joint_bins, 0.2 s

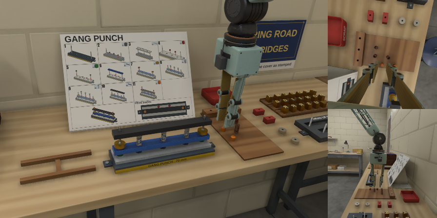R joints -10 47 95 0 38 -81, 851 140 59, 0 0 -100, -100 0 0, 32. Torso joints 162. Camera 142 645 533, 81 -33 -48, -35 -94 6

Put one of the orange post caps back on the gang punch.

128 131 128 128 125 128 47 128
